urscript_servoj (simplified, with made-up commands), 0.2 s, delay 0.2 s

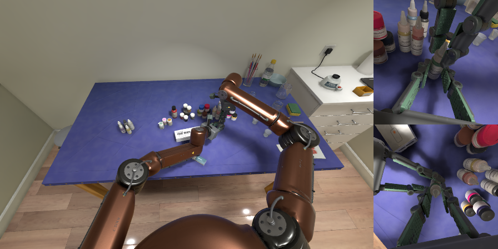R joints 58 74 -33 95 84 -102 146, 642 -473 85, 0 0 -100, 91 -42 0, 23. L joints 97 -5 -100 56 29 -13 -107, 640 -467 32, 35 -79 -50, -92 -40 0, 28. Torso joints 241. Camera 190 -32 782, 57 -26 -78, -41 -91 0
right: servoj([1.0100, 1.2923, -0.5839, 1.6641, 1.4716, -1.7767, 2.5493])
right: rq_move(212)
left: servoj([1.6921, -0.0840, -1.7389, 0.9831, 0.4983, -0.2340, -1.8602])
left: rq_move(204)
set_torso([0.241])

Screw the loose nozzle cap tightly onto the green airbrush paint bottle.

right: servoj([1.0085, 1.2927, -0.5809, 1.6649, 1.4729, -1.7786, 2.5829])
right: rq_move(222)
left: servoj([1.6885, -0.0858, -1.7351, 0.9822, 0.4932, -0.2399, -1.8586])
left: rq_move(215)
